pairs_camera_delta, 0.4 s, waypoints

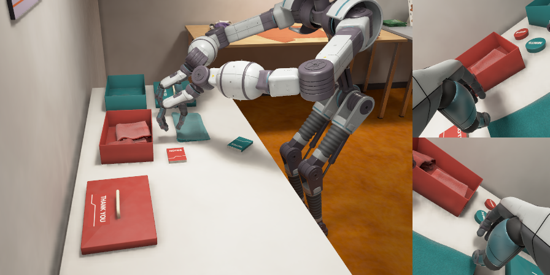R -176 -158 1817, -10 88 46, -98 -2 -17, 32, tips 21 32 153, 30 84 154, 6 84 154. L -143 -51 1615, -9 89 45, 99 2 17, 32, tips 21 -32 153, 30 -84 155, 6 -84 155. Base. Camera 789, 2 -88 -47

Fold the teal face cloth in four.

R: position x=+15 y=-4 z=-11 rotation rx=+1.0 ry=-11.7 rz=-8.1 grip=+8 thumb thumb_x=+1 thumb_y=-4 thumb_z=+0 index index_x=+0 index_y=+3 index_z=+0 middle middle_x=+0 middle_y=+3 middle_z=+0 | L: position x=+10 y=-10 z=-28 rotation rx=+0.3 ry=+0.1 rz=-1.6 grip=+9 thumb thumb_x=+0 thumb_y=+4 thumb_z=+0 index index_x=+0 index_y=-3 index_z=+0 middle middle_x=+0 middle_y=-3 middle_z=+0 | base forward=+0 left=+0 turn_left=+0.0
